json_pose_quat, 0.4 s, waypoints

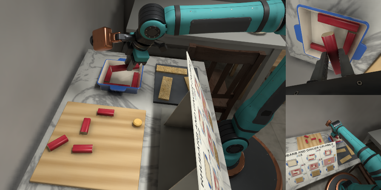R 583 16 115, 33 -20 -92, -41 85 -34, 23. Base. Camera 466 681 606, 5 -72 -69, -99 -15 7
{"arm": {"position": [0.583, 0.016, 0.115], "rotation": [0.140, -0.238, 0.951, -0.142], "gripper": 0.023}, "base": [0.000, 0.000, 0.000]}

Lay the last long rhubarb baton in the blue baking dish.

{"arm": {"position": [0.590, -0.061, 0.095], "rotation": [0.116, -0.084, 0.969, -0.202], "gripper": 0.017}}
